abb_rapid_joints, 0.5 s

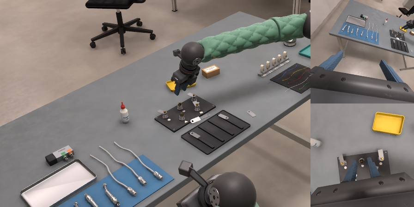R joints 24 95 -23 110 -107 80 69, 638 -726 100, 26 -29 -92, -75 -66 0, 31. L joints 81 46 -55 125 -98 71 27, 674 53 302, 43 -62 -66, -79 -61 5, 110. Torso joints 526. Camera 684 773 1077, 3 -82 -57, -99 3 -11
T_ROB_R: MoveAbsJ [24.0,94.6,-22.8,109.9,-107.3,80.4,68.6], vmax, fine, tool0;
T_ROB_R: g_MoveTo 31.1;
T_ROB_L: MoveAbsJ [80.9,46.5,-55.1,125.5,-97.6,71.4,27.1], vmax, fine, tool0;
T_ROB_L: g_MoveTo 110.0;
Set_torso [525.8];

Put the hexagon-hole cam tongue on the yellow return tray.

T_ROB_R: MoveAbsJ [34.6,76.3,-20.7,105.4,-116.1,97.1,60.2], vmax, fine, tool0;
T_ROB_L: MoveAbsJ [80.9,46.7,-54.9,125.6,-97.5,71.4,27.2], vmax, fine, tool0;
